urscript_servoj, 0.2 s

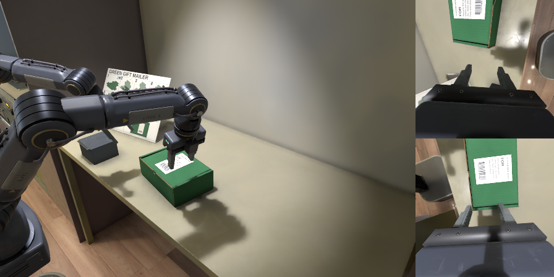R joints 47 28 29 64 -12 85 -96, 487 -448 155, 12 33 -94, 96 -28 2, 60. L joints -35 50 29 71 -54 68 -33, 482 -178 171, 41 -12 -90, -87 24 -43, 60. Torso joints 404. Base. Camera -27 -948 599, 70 54 -46, 60 -80 -2
servoj([0.8176, 0.4837, 0.5100, 1.1139, -0.2020, 1.4806, -1.6786]) # right
rq_move(115) # right
servoj([-0.6122, 0.8722, 0.5072, 1.2407, -0.9374, 1.1952, -0.5681]) # left
rq_move(117) # left
set_torso([0.404])
set_base([0.000, 0.000, 0.0000])

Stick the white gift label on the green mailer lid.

servoj([0.8616, 0.5044, 0.4974, 1.0303, -0.2006, 1.5442, -1.7500]) # right
set_base([0.000, 0.000, 0.0001])
